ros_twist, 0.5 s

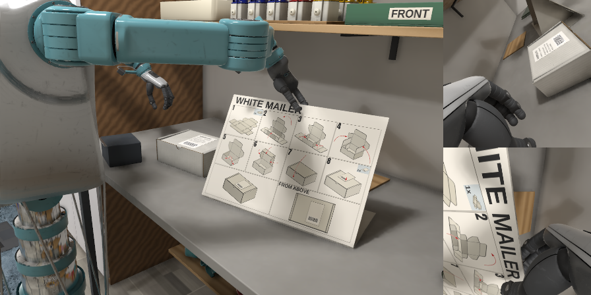R 567 -349 1053, -18 -76 -62, 86 18 -48, 18, tips 14 30 124, 21 63 125, 3 63 125. L 528 290 947, 6 -6 -100, -53 85 -8, 30, tips 15 -24 124, 22 -69 126, 5 -70 126. Base. Camera -166 -930 1269, 60 73 -33, 78 -63 2

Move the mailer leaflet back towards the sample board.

right_twist: {linear: {x: 0.000, y: 0.000, z: 0.000}, angular: {x: 0.00, y: 0.00, z: 0.00}}
right_gripper: {position: 0.037}
right_thumb: {thumb_x: 0.000, thumb_y: -0.005, thumb_z: 0.000}
right_index: {index_x: 0.000, index_y: 0.001, index_z: 0.002}
right_middle: {middle_x: 0.001, middle_y: 0.007, middle_z: 0.000}
left_twist: {linear: {x: 0.000, y: 0.000, z: 0.000}, angular: {x: 0.00, y: 0.00, z: 0.00}}
left_gripper: {position: 0.030}
left_thumb: {thumb_x: 0.000, thumb_y: 0.000, thumb_z: 0.000}
left_index: {index_x: 0.000, index_y: 0.000, index_z: 0.000}
left_middle: {middle_x: 0.000, middle_y: 0.000, middle_z: 0.000}
cmd_vel: {linear: {x: 0.000, y: 0.000}, angular: {z: 0.000}}
